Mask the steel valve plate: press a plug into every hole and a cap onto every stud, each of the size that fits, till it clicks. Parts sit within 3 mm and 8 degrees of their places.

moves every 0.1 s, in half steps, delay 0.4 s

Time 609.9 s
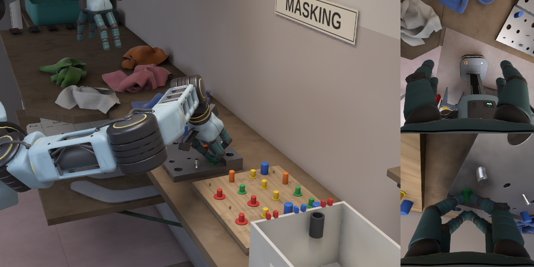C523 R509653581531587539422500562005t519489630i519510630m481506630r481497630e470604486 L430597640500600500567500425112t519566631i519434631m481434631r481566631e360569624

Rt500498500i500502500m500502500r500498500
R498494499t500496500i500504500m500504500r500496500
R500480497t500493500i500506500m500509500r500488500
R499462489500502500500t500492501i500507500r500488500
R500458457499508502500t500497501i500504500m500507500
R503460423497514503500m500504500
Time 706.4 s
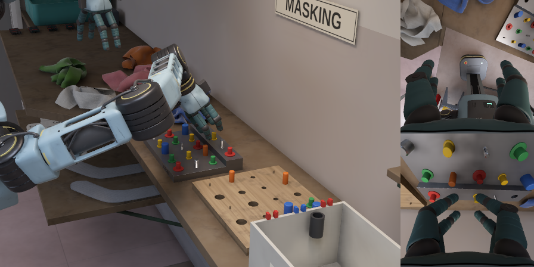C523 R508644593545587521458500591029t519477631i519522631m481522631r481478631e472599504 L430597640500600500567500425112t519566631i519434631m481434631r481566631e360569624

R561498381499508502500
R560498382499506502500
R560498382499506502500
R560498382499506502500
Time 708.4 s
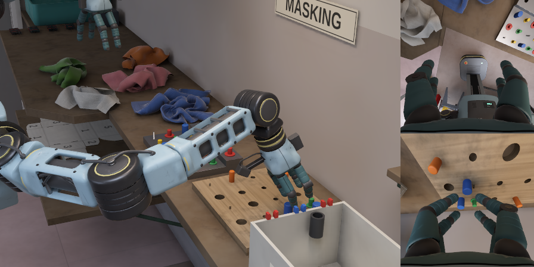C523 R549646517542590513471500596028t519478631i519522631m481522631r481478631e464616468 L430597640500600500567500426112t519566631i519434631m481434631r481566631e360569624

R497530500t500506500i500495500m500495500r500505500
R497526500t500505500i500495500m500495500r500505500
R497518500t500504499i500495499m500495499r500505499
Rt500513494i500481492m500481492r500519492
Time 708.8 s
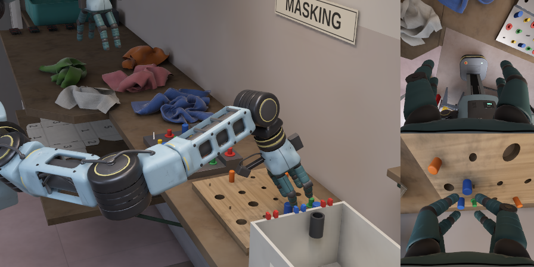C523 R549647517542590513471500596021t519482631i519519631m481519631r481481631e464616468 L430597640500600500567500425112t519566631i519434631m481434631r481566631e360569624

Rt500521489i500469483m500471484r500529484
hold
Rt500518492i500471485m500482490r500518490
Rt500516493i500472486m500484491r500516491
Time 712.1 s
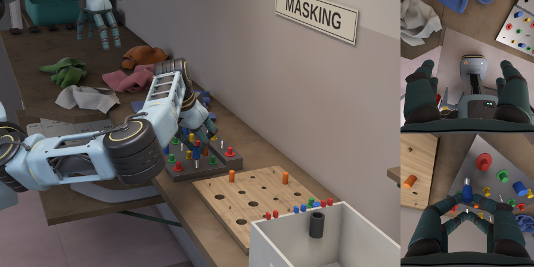C523 R499644575527590534422500562013t519486631i519515631m481506628r481494627e470606482 L430597640500600500567500425112t519566631i519434631m481434631r481566631e360569624

R497520500r500506497
R496522499i500483493m500494497
R496522499r500506497
Ri500482492r500507497
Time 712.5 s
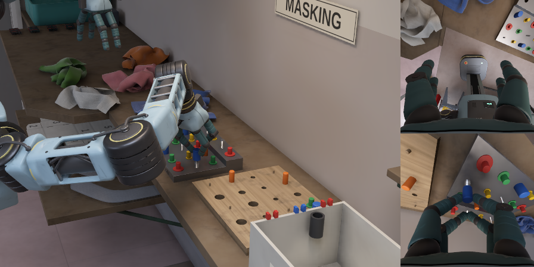C523 R499646575527590534422500562013t519486631i519515631m481506628r481494627e470607482 L430597640500600500567500425112t519566631i519434631m481434631r481566631e360569624

hold
hold
hold
R497500500t500508498i500487495m500495498r500505498
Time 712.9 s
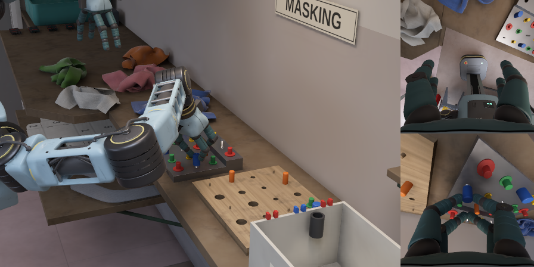C523 R499650575527590534422500562013t519486631i519515631m481506628r481494628e470608482 L430597640500600500567500425112t519566631i519434631m481434631r481566631e360569624

Rt500503499i500495498m500498499r500502499
Rt500499500i500501500m500501500r500499500
R498496499t500497500i500503500m500503500r500497500
R500482500t500495500i500505500m500505500r500495500
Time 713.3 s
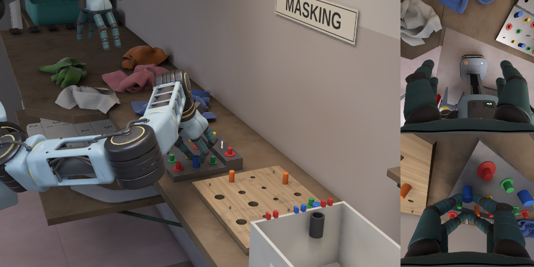C523 R499651575527590534422500562013t519486631i519515631m481506628r481494628e470608481 L430597640500600500567500425112t519566631i519434631m481434631r481566631e360569624

R504470495t500493500i500507500m500511502r500490502
R516468488t500495500i500504500m500511502r500489502
R527478478m500510502r500490502
R524498481
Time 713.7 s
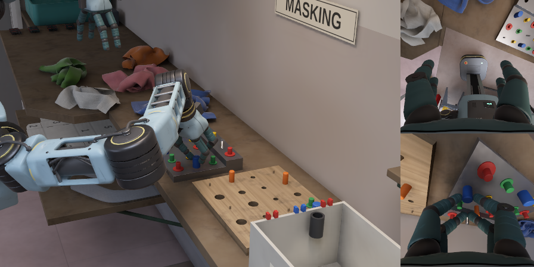C523 R499650575527590534422500562019t519483631i519518631m481509628r481491628e470608481 L430597640500600500567500425112t519566631i519434631m481434631r481566631e360569624

R514518491m500504501r500496501
R504528498
R502536501
R503536503
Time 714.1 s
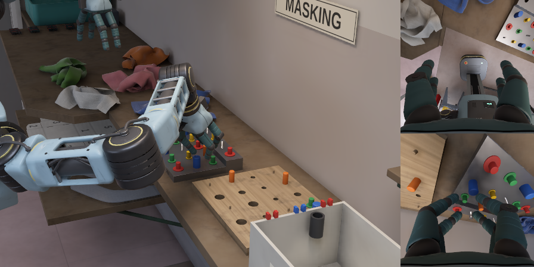C523 R503646572527590535422500562028t519478631i519522631m481520630r481480630e469609480 L430597640500600500567500425112t519566631i519434631m481434631r481566631e360569624

Ri500500502
hold
Ri500502505
Ri500503505
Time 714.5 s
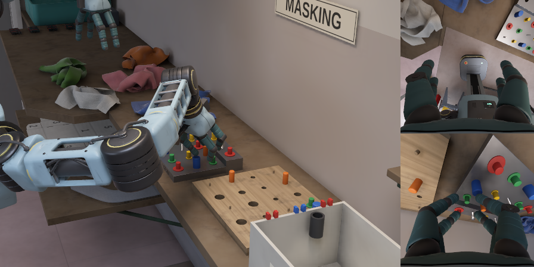C523 R503648573527589536421499562027t519478631i519521629m481522631r481479631e469609480 L429596640500600500567500426112t519566631i519434631m481434631r481566631e360569624

Ri500504506
R507520495
R508502497i500505506
R522488484495502496500i500505505e495492493
R546480463498506496500i500505504e492496485
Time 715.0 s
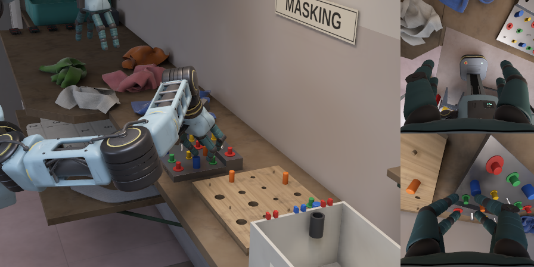C523 R502648573526590536422498562026t519478631i519520628m481522631r481479631e470609480 L428597641500600500567500425112t519566631i519434631m481434631r481566631e360569624

R571480440500510494500
R585482417500512497500i500498499
R594488407500512497500i500497497
R600494404500514497500i500497497
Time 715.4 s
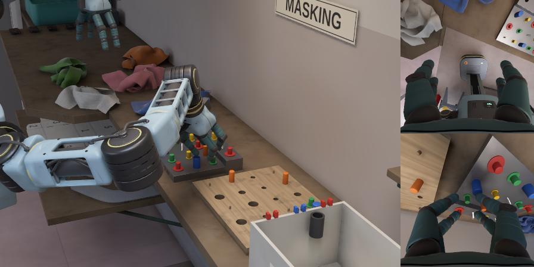C523 R504647571526590534422499562031t519478631i519525634m481522631r481479631e469609480 L429597640500600500567500425112t519566631i519434631m481434631r481566631e360569624

R602498403498514499500
R602498403498514499500
R602498401498514499500
R601498402500514497500
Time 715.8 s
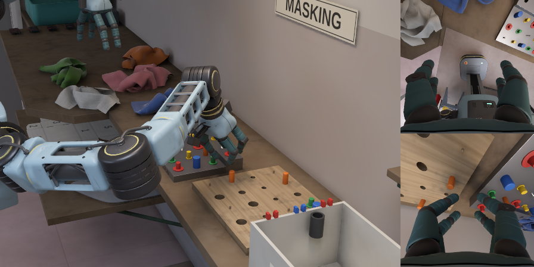C523 R519644559529590533426499567029t519478631i519523633m481522631r481479631e467612475 L429596640500600500567500425112t519566631i519434631m481434631r481566631e360569624

R602498403500514497500e507492514
R602498403500514497500e510484525
R600498406498514499500
R593498411498514499500
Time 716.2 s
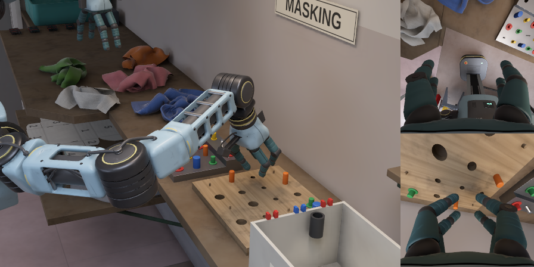C523 R534644545531590531430499572028t519478631i519522632m481522631r481479631e467613473 L430597640500600500567500425112t519566631i519434631m481434631r481566631e360569624

R576502428497512497500
R553508448498510496500
R531510471
hold
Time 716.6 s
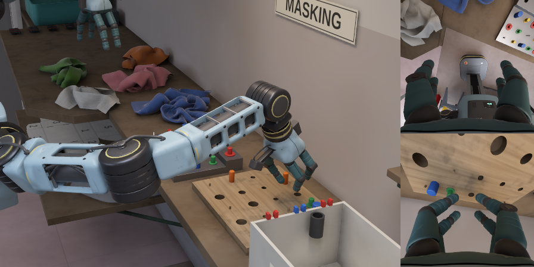C523 R554644527533590528436499577028t519478631i519522631m481522631r481479631e469611479 L430597640500600500567500425112t519566631i519434631m481434631r481566631e360569624

hold
hold
R497498500
hold
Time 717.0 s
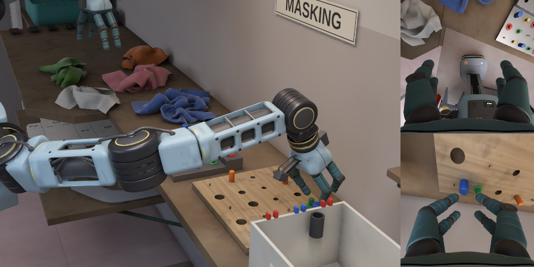C523 R563646518535590526440500580028t519478631i519522631m481522631r481479631e471611483 L430597640500600500567500425112t519566631i519434631m481434631r481566631e360569624

R497502500t500505500i500494499m500496500r500504500
R496514499
R496526499t500505500i500494500m500496500
R496530499t500505500i500495500m500496500r500504500
R497524500i500496500m500496500r500504500
Rt499500500i500499500m500496500
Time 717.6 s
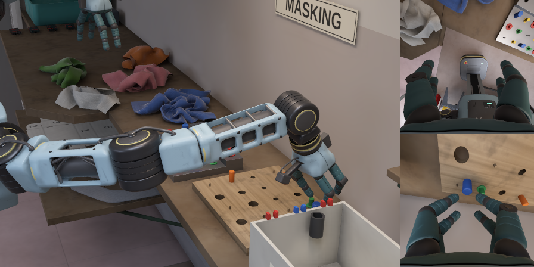C523 R563647518535590526441500580024t519480631i519520631m481520631r481480631e471611483 L430597640500600500567500425112t519566631i519434631m481434631r481566631e360569624

Rt500506497i500489496m500492497r500508497
Rt500518492i500473486m500476488r500523488
Rt500526485i500462475m500466477r500534477
Rt500524487i500465477m500474482r500526483
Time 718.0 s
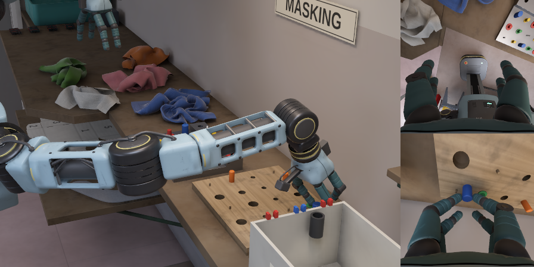C523 R563651518536590526441500580016t519484631i519516631m481516631r481484631e471613482 L430597640500600500567500425112t519566631i519434631m481434631r481566631e360569624

Rt500522489i500466480m500479487r500522487
R496486502t500520491i500467481m500480488r500520488
R496468502
R486446517500498500500m500480488
